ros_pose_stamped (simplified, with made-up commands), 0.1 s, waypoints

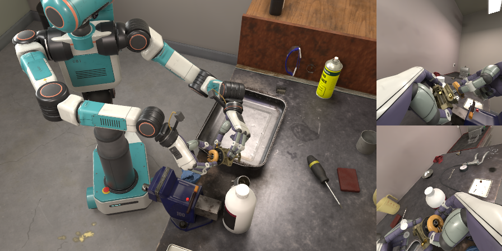R 579 366 212, -17 86 -49, 92 -4 -39, 35, tips 14 19 122, 24 69 123, 6 68 122, -8 28 64, -17 31 57. L 551 419 197, 60 -55 -57, -80 -45 -40, 50, tips 16 -13 122, 23 -80 123, 7 -76 123, -8 -29 64, -17 -31 56. Camera 1266 183 1174, -65 11 -75, 17 98 -1
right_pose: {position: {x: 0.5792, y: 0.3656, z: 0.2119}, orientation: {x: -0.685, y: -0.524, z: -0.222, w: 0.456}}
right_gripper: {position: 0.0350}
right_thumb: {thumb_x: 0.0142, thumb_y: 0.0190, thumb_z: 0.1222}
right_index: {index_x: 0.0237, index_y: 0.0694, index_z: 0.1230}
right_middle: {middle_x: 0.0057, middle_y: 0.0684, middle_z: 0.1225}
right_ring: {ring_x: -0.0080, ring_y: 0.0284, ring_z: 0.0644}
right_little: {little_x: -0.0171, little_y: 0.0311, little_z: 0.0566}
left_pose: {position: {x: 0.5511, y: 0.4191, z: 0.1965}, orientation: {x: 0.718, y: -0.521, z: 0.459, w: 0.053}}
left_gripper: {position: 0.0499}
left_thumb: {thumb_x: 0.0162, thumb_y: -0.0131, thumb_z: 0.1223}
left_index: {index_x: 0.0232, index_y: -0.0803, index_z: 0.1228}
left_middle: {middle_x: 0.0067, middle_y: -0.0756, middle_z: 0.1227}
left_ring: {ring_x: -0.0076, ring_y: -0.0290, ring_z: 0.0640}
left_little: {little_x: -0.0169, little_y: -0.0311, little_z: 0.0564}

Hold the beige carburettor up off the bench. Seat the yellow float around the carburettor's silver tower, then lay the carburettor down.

right_pose: {position: {x: 0.5806, y: 0.3670, z: 0.2118}, orientation: {x: -0.689, y: -0.530, z: -0.219, w: 0.443}}
right_gripper: {position: 0.0199}
right_thumb: {thumb_x: 0.0167, thumb_y: 0.0389, thumb_z: 0.1171}
right_index: {index_x: 0.0229, index_y: 0.0595, index_z: 0.1209}
right_middle: {middle_x: 0.0056, middle_y: 0.0596, middle_z: 0.1195}
right_ring: {ring_x: -0.0081, ring_y: 0.0285, ring_z: 0.0630}
right_little: {little_x: -0.0166, little_y: 0.0312, little_z: 0.0573}
left_pose: {position: {x: 0.5508, y: 0.4203, z: 0.1970}, orientation: {x: 0.719, y: -0.520, z: 0.458, w: 0.054}}
left_gripper: {position: 0.0353}
left_thumb: {thumb_x: 0.0184, thumb_y: -0.0324, thumb_z: 0.1182}
left_index: {index_x: 0.0229, index_y: -0.0695, index_z: 0.1221}
left_middle: {middle_x: 0.0066, middle_y: -0.0674, middle_z: 0.1208}
left_ring: {ring_x: -0.0078, ring_y: -0.0292, ring_z: 0.0625}
left_little: {little_x: -0.0164, little_y: -0.0311, little_z: 0.0572}
